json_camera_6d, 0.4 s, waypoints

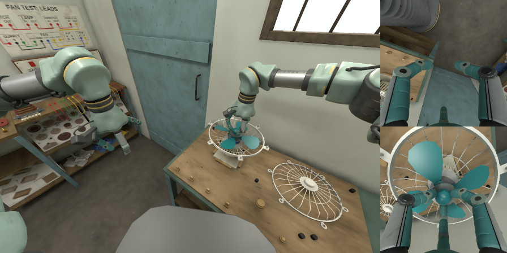R 216 13 582, 1 76 64, 3 -64 76, 32, tips 0 -24 147, 21 12 147, -20 12 147. L -229 64 427, 0 77 64, -97 16 -20, 102, tips 0 34 146, 29 -17 146, -95 -55 130. Base. Camera 593, 0 -77 -64
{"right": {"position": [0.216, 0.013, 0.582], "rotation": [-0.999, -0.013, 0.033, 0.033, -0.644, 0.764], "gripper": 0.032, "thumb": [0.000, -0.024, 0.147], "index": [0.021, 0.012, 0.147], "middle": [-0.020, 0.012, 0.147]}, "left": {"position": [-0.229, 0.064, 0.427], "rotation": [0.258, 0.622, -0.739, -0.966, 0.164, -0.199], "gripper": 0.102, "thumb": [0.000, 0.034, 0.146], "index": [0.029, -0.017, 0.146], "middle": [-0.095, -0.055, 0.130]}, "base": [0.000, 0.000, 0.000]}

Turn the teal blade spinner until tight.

{"right": {"position": [0.215, 0.013, 0.582], "rotation": [-0.614, -0.501, 0.609, 0.789, -0.402, 0.465], "gripper": 0.013, "thumb": [0.000, -0.003, 0.136], "index": [-0.006, -0.003, 0.130], "middle": [0.006, -0.004, 0.130]}, "left": {"position": [-0.229, 0.064, 0.428], "rotation": [0.258, 0.623, -0.739, -0.966, 0.163, -0.200], "gripper": 0.102, "thumb": [0.000, 0.034, 0.146], "index": [0.028, -0.016, 0.147], "middle": [-0.095, -0.055, 0.130]}, "base": [0.000, 0.000, 0.001]}
